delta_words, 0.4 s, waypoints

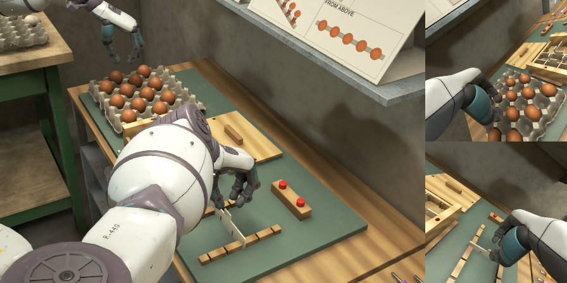R 48 694 759, 1 100 0, 87 0 49, 19, tips 21 38 153, 30 78 154, 6 78 155. L -251 627 1295, 0 100 0, -99 0 -12, 19, tips 21 -39 153, 29 -78 155, 5 -78 154. Base. Camera 801, 1 58 81, 100 -2 0

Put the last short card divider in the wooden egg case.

R left 1 down 27 near 1 tipaway 0 close 11t500506500i500496500m500494499 L right 0 open 1t500500500i500499500m500500500 B500500500
